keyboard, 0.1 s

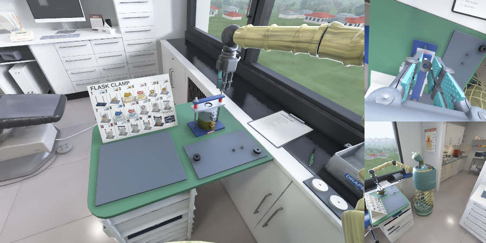R 209 404 761, 0 100 0, 36 0 -93, 21. Base. Head -5 40. Camera 656, 0 64 76, 100 0 0

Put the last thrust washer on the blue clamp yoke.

> w1 x5
